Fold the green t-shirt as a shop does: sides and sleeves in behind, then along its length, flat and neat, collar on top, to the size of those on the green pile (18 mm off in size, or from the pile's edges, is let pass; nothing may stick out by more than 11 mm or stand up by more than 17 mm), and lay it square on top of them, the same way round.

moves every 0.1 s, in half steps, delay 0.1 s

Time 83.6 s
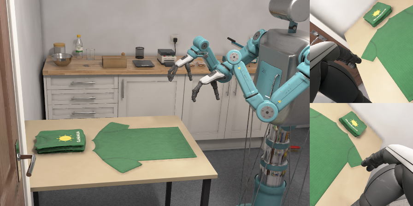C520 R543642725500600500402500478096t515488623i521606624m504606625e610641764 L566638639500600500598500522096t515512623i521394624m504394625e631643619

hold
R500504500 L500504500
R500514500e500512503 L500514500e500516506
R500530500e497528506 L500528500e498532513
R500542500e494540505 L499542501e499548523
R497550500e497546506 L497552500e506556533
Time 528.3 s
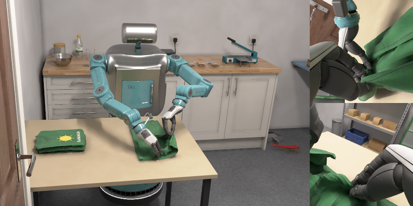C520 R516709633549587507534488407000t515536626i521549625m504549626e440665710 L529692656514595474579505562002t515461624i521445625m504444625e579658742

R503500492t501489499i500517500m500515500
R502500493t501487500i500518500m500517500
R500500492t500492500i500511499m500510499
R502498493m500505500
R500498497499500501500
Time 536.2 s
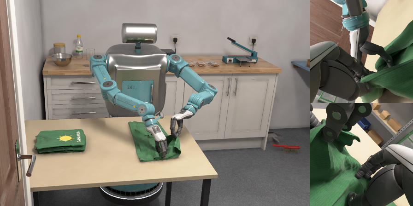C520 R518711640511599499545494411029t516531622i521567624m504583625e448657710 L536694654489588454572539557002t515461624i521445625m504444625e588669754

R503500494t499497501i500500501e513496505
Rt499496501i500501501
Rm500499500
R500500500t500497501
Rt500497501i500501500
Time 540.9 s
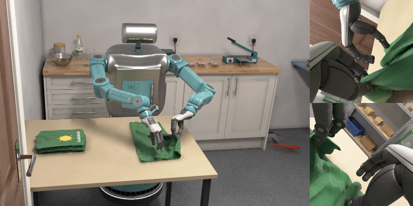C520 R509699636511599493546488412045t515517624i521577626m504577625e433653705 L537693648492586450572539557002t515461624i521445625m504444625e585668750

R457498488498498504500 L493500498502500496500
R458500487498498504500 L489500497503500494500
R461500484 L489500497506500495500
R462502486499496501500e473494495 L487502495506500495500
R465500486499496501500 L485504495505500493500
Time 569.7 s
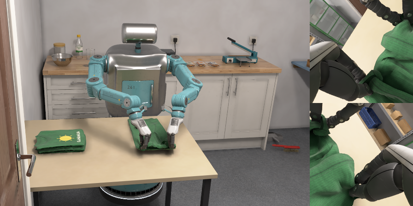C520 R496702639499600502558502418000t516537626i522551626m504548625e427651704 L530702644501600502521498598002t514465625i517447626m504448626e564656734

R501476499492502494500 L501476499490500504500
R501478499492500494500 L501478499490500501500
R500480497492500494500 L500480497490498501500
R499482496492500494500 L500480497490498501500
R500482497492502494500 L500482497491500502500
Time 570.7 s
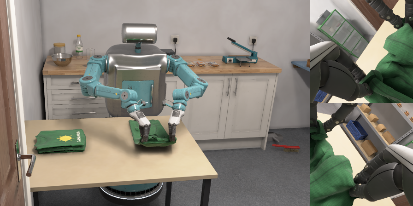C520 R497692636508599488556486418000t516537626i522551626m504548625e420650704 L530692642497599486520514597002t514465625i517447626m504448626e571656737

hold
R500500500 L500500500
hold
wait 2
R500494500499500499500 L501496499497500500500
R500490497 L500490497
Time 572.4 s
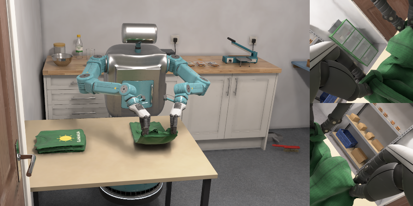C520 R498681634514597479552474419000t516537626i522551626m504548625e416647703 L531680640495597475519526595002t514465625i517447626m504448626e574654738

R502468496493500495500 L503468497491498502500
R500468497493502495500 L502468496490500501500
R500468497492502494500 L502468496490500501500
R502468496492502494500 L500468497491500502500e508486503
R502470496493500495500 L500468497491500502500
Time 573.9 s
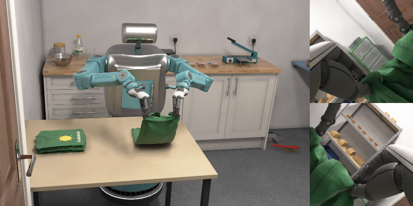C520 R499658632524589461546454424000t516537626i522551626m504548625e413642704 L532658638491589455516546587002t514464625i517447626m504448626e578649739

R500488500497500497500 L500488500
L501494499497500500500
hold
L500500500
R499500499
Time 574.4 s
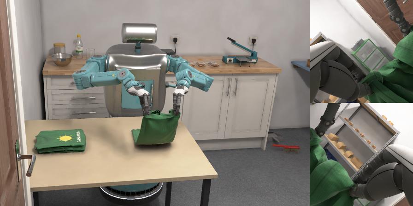C520 R499656631525588459546452425000t516537626i522551626m504548625e413642704 L532656638492588452515548586002t514464625i517447626m504448626e578649739

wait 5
Re500492500
R501502499 L500502500
Re503488506 Le497488506
Re504484510 Le494480508
R500500503e504480513 L500500500e491476511
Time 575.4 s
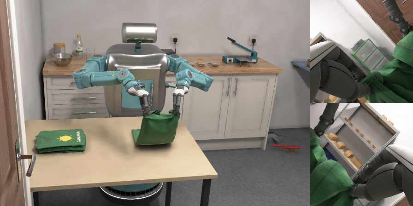C520 R499656631525588459546452425000t516537626i522551626m504548625e413639705 L532656637492588452515548586002t514464625i517447626m504448626e578646740

Re504482513 Le490480512
Re505478514 Le490476512
Re507478513 L500502500e490476512
R500500500e507478513 Le490478510
R500500500e505482512 L500500500e490480510
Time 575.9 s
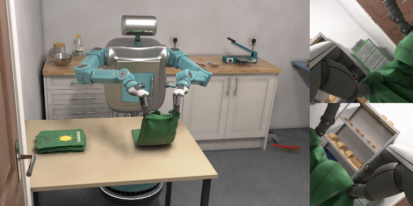C520 R499656631525588459546452425000t516537626i522551626m504548625e414634708 L532656638492588452515548586002t514464625i517447626m504448626e575640744

R500498500e505484509 L501500499e493482507
R500498500e504488507 L500496500e494486505
hold
L500498500
hold
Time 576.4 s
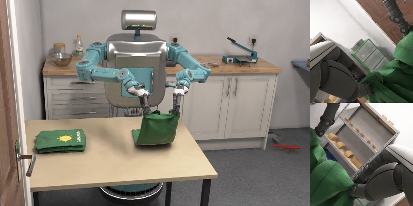C520 R499656631525588459546452425000t516537626i522551626m504548625e415631710 L532656638491588453515548586002t514464625i517447626m504448626e574638745

hold
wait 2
L500500500
hold
hold
R498498507 L498498507
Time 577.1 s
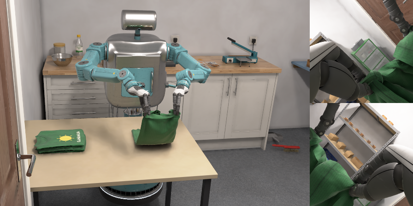C520 R499656631525588459546452425000t516537626i522551626m504548625e415631710 L532656638491588452515548586002t514464625i517447626m504448626e574638745

R497496514 L498498515
R495496521 L496498520
R495498524 L496498523
R493498525 L495498524
R495498527 L493498528
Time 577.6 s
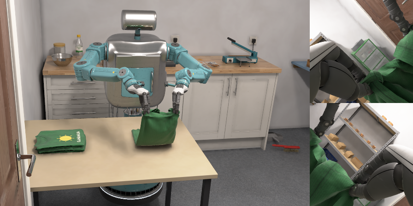C520 R498655636525588459546452425000t516537626i522551626m504548625e411632710 L531655642492588452515548586002t514464625i517447626m504448626e577639747

R495498530 L495498530
R494498532 L493498531501498499500
R493498534 L492500532
R492498532 L492500535
R493500537 L491500538
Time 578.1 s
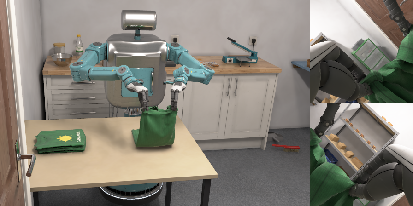C520 R496655644525588459546452425000t516537626i522551626m504547625e406634711 L529655650493588453515548587002t514464625i517447626m504448626e581641751

R493500539499500501500e477498505 L493498539
R491500541 L491500541
R490500542 L491500541
R491504544 L488504543e518502516
R491508544 L490506545
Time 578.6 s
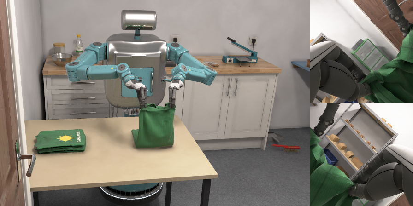C520 R494655654525587458546452425000t517537626i522551626m504547625e400635713 L527655660492588453515548586002t514464625i517447626m504448626e586643755

R491512546 L491512546
R490516548 L491516546
R491518546 L488518546
R491522546 L488520546
R491522544501500501500e486510508 L490522545
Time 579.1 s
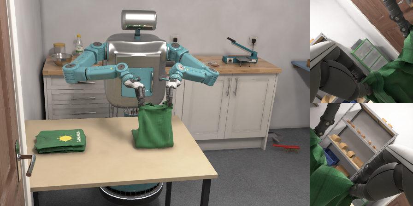C520 R492659666525587458546451425000t517537626i522551626m504547625e396639715 L525659673492588453515548586002t514464625i517447626m504448626e589647760

R490524542e486508508 L493524542
R491524541 L493526539
R491528538504500502500 L491528538503500500500
R494530535 L492530535
R493532534504500502500 L493532534506500500500
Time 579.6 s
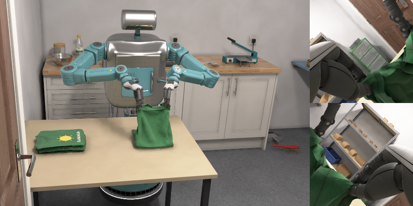C520 R489665677524588460546453425000t517537626i522551626m504547624e393642717 L523665683492588453515547587002t514464625i517447626m504448626e591652765

R494532532503500503500 L492532532
R493532531503500503500 L493532531504500499500
R495534530 L495532530504500499500
R493534528504500502500 L496532528e504510513
R495532527 L493532528503500500500
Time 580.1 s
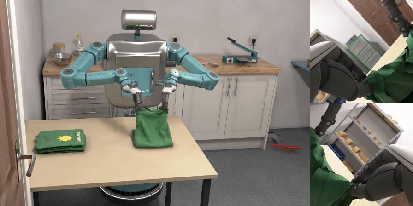C520 R488674685523590462547456424000t517537626i522551626m504547624e391648720 L521674692493590457515544589002t514464625i517447626m504448626e592656769

R495532527e497512506 L493532525
R495532524501500501500 L493532525503500500500
R496530523 L495532524
R495530521503500503500 L496528520501500499500
R496528520 L496528520
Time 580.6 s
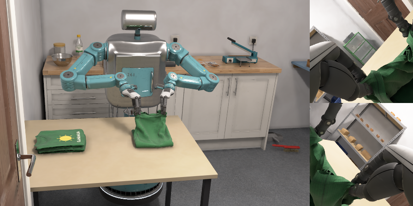C520 R487682692522590464547457423000t517537626i522551626m504547624e391652721 L520682698493591458515542589002t514464625i517447626m504448626e592660773

R496526520 L496528520503500500500
R498524518503500500500 L497524517503500500500
R498522515 L497522514504500499500
R497520514501500501500 L498520513
R497520511501500501500 L498520513
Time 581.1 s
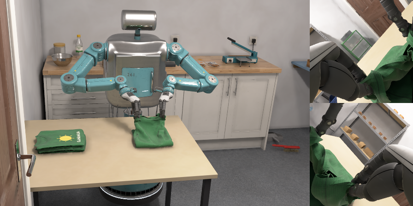C520 R486688696521591465548459422000t517537626i522551626m504547624e390655724 L519688703494592460515540590002t514464625i517447626m504448626e592663776

R497518511 L498518513503500500500
R498516510501500501500 L497516511
R498514507 L497514508
R498508504501500501500
hold
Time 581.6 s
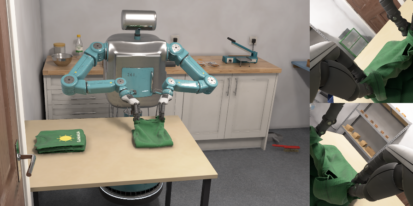C520 R485693699520592466548461422000t517537626i522551626m504547624e390658725 L518693705494592462515539591002t514464625i517447626m504448626e592665778

R500500500
hold
hold
L500500500
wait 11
R499504501 L499504501
R500506503 L500508503e501496499
R498510504 L500510506e501496501
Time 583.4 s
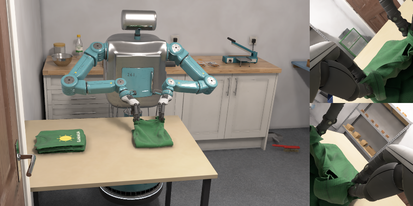C520 R485693699520592466548461422000t517537626i522551626m504547624e390658725 L518693706494592462515539591002t514464625i517447626m504448626e592665778

R500512506 L500512506501500499500
R498516507503500500500 L498516507503500500500
R498518507 L497516506
R498518507501500501500e500502500 L500518506
R500518506501500501500 L498518507503500500500
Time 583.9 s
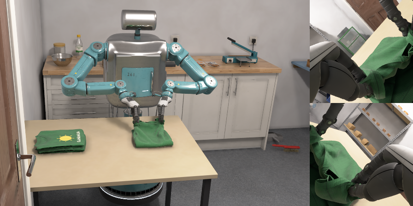C520 R485697701520593468548462421000t517537626i522551626m504547624e390659726 L518697707494592462515538591002t514464625i517447626m504448626e592666779

R500516506 L498518507
R498518507503500503500 L497518506503500500500
R498518507503500503500 L500518506504500499500
R498518504504500502500 L500518506
R500518503 L500518506
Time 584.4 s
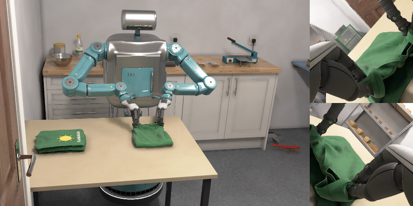C520 R484702702518594470549465420000t517537626i522551626m504547624e390661727 L518702709494594465515535592002t514464625i517447626m504448626e591667780

R498516504503500500500 L498516504503500500500
R498512504503500503500 L500512503504500499500
R499510501 L501510501
R500510500501500501500 L501510501503500500500
R499508501 L500508503
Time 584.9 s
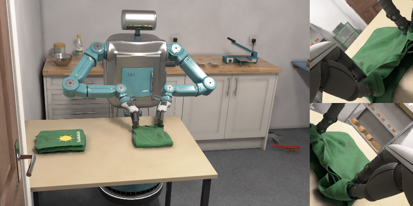C520 R484705703517594471549467420000t517537626i522551626m504547624e391662728 L518705710495594468515533593002t514465625i517447626m504448626e591668781

hold
R500502500
hold
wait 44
R500492500 L500494497
R501484499 L500484497
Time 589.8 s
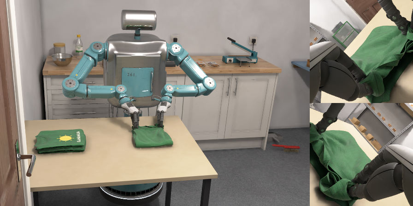C520 R484706703517594472549467419000t517537626i522551626m504547624e391662728 L518705710495595468515532593002t514465625i517447626m504448626e590668781

R500476497499500499500 L502476496497500500500
R500472494 L502472496
R502468493497500500500e500484489 L502470493497500500500
R502466490496500498500e500480489 L502466490496500501500
R502464490e499482490 L503462489496500501500
